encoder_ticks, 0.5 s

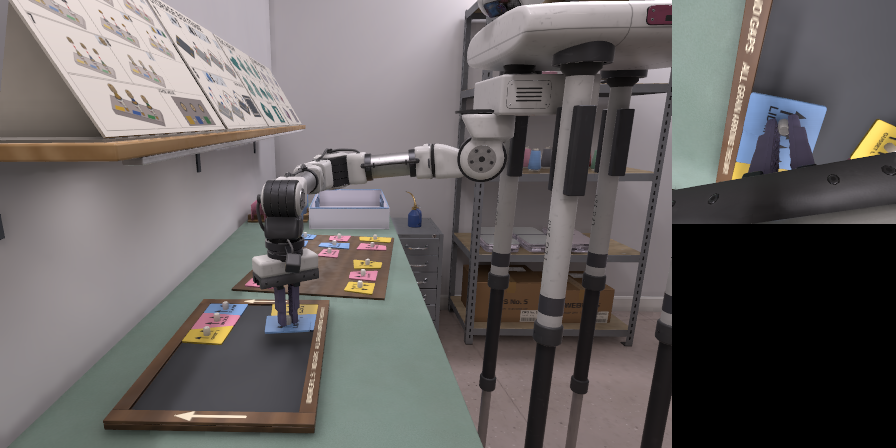R joints 16 84 -92 100 84 -89 -36, 665 293 55, 0 1 -100, 86 50 0, 12. Torso joints 644. Base. Camera 553 1024 410, 3 -97 -23, -100 -3 -1
2227,3006,1004,3182,3005,1035,1637,12,644,0,0,2048

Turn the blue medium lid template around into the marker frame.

2224,2989,986,3175,2984,1046,1635,0,644,0,0,2048
